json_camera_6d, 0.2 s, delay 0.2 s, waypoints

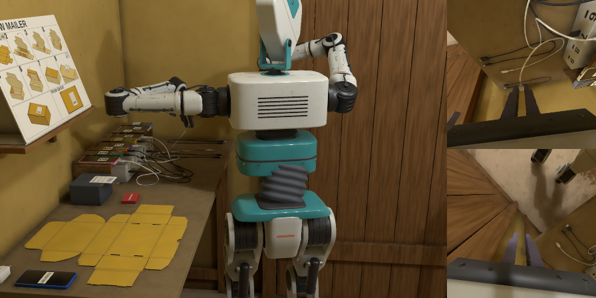R 157 -143 2232, -8 89 45, -85 18 -50, 20. L -149 -109 2162, 13 53 84, -98 -5 18, 15. Base. Camera 703, -2 -95 -31
{"right": {"position": [0.157, -0.143, 2.232], "rotation": [0.522, 0.426, -0.739, -0.849, 0.176, -0.498], "gripper": 0.020}, "left": {"position": [-0.149, -0.109, 2.162], "rotation": [-0.137, 0.849, -0.511, -0.982, -0.047, 0.185], "gripper": 0.015}, "base": [0.000, 0.000, 0.000]}

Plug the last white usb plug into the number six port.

{"right": {"position": [0.158, -0.143, 2.232], "rotation": [0.522, 0.427, -0.738, -0.849, 0.169, -0.501], "gripper": 0.020}, "left": {"position": [-0.199, -0.099, 2.134], "rotation": [0.325, 0.827, -0.459, -0.910, 0.141, -0.391], "gripper": 0.000}, "base": [0.000, 0.000, 0.000]}
